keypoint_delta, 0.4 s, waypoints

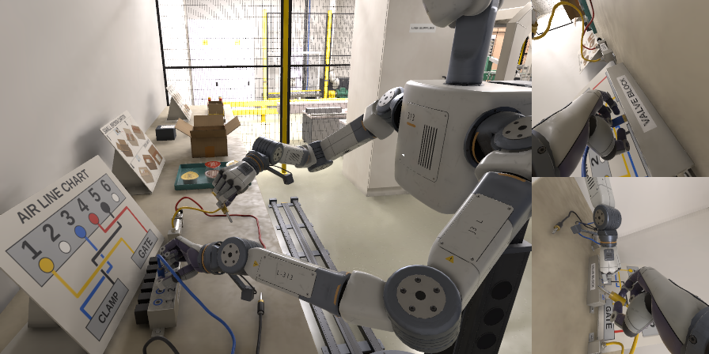R -125 385 792, -63 75 -20, -17 -38 -91, 3, tips 20 33 107, 18 56 109, 6 45 63, -10 43 56, -22 42 51. L -244 464 606, -90 38 -23, 24 -3 -97, 14, tips 15 -28 106, 18 -70 108, 6 -44 66, -10 -41 57, -22 -41 53. Base. Camera 525, 0 35 94, 100 1 0

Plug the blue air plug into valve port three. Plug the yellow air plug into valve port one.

R500500500500498496501502504t499510495i502489493m500500500r500500500l500500500 L502502500500500496498500505t502505500i499500500m500500506r500500507l501502507 B500500500
